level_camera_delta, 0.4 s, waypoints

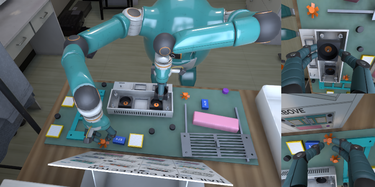R -163 659 353, 0 100 1, -99 0 16, 19, tips 0 -18 145, 12 17 146, -12 17 146. L 65 613 537, 1 100 4, -14 5 -99, 49, tips 0 33 145, 12 -33 146, -12 -33 146. Base. Camera 1519, -3 76 65, 100 3 0

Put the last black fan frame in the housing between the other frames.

R500500500500500500501t500500500i500500500m500500500 L421523501499496500485t500468488i500526493m500526493 B500500500
